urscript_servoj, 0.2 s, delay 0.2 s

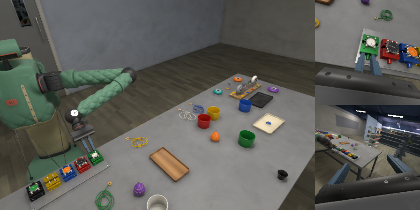R joints 32 42 13 134 -97 68 -24, 623 -313 295, 68 73 -7, 68 -59 44, 110. L joints 98 70 -100 128 -138 76 83, 741 376 34, 72 21 -66, 28 -96 0, 17. Torso joints 484. Base. Camera 1558 428 768, -78 32 -54, 40 91 -4
servoj([0.5513, 0.7315, 0.2347, 2.3360, -1.6875, 1.1926, -0.4206]) # right
rq_move(0) # right
servoj([1.7122, 1.2188, -1.7504, 2.2417, -2.4159, 1.3202, 1.4491]) # left
rq_move(216) # left
set_torso([0.484])
set_base([0.000, 0.000, 0.0000])

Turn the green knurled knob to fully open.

servoj([0.5508, 0.7310, 0.2338, 2.3347, -1.6879, 1.1923, -0.4218]) # right
servoj([1.7445, 1.2028, -1.7160, 2.2126, -2.3207, 1.3527, 1.3944]) # left
rq_move(151) # left
set_base([0.000, 0.000, 0.0008])
